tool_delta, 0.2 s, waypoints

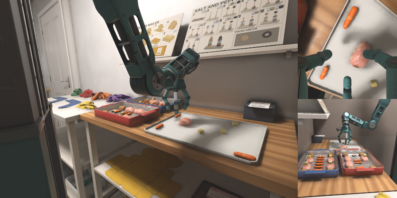R 123 195 715, 2 100 3, 77 0 -64, 72, tips 0 -44 153, 39 22 153, -38 22 152. Base. Camera 270, -1 19 98, 100 5 0

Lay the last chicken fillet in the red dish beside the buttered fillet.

R504537511500497500500t500500500i500500500m500500500 B500500500
